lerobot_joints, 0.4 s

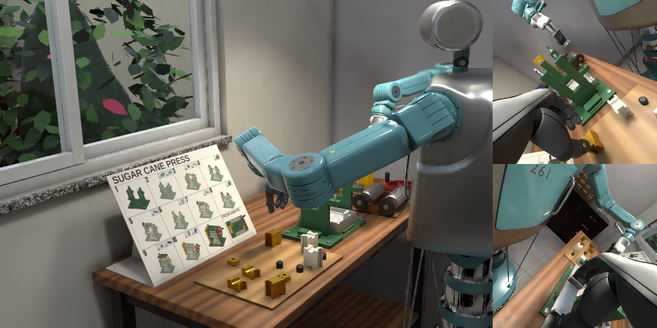R joints 103 60 -101 133 102 -49 -23, 332 -127 203, 0 -1 -100, 0 100 -1, 63, tips 15 7 124, 21 85 125, 4 85 125. L joints 58 56 -53 99 100 -73 -58, 460 237 140, 5 0 -100, -1 100 0, 28, tips 15 -26 124, 21 -68 125, 4 -69 125. Torso joints 317. Base. Camera -343 1433 647, 58 -77 -26, -80 -60 -2
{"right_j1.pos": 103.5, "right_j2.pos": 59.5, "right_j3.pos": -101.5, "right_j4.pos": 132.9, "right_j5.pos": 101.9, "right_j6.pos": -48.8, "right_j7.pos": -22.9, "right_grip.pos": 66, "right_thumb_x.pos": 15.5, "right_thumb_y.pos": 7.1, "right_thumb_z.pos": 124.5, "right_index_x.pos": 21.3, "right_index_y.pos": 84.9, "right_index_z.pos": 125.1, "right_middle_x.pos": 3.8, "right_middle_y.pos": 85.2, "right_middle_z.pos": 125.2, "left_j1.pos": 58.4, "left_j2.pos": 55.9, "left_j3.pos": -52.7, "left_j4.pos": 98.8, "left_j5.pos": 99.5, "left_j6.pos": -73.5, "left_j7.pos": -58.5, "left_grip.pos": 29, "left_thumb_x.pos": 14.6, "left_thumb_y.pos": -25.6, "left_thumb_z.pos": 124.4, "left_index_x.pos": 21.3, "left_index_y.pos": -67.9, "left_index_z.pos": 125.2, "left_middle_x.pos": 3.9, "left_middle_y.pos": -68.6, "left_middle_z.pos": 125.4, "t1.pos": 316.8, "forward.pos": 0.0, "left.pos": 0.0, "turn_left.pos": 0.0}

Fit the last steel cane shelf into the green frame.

{"right_j1.pos": 104.2, "right_j2.pos": 39.8, "right_j3.pos": -100.7, "right_j4.pos": 127.9, "right_j5.pos": 93.2, "right_j6.pos": -44.9, "right_j7.pos": -3.8, "right_grip.pos": 50, "right_thumb_x.pos": 16.1, "right_thumb_y.pos": 23.0, "right_thumb_z.pos": 123.6, "right_index_x.pos": 21.1, "right_index_y.pos": 75.6, "right_index_z.pos": 124.6, "right_middle_x.pos": 3.9, "right_middle_y.pos": 77.8, "right_middle_z.pos": 124.3, "left_j1.pos": 44.6, "left_j2.pos": 68.0, "left_j3.pos": -51.0, "left_j4.pos": 101.3, "left_j5.pos": 104.8, "left_j6.pos": -65.5, "left_j7.pos": -72.1, "left_grip.pos": 29, "left_thumb_x.pos": 14.8, "left_thumb_y.pos": -26.0, "left_thumb_z.pos": 124.5, "left_index_x.pos": 21.2, "left_index_y.pos": -67.7, "left_index_z.pos": 125.7, "left_middle_x.pos": 3.9, "left_middle_y.pos": -68.7, "left_middle_z.pos": 125.4, "t1.pos": 317.2, "forward.pos": 0.0, "left.pos": 0.0, "turn_left.pos": 0.0}
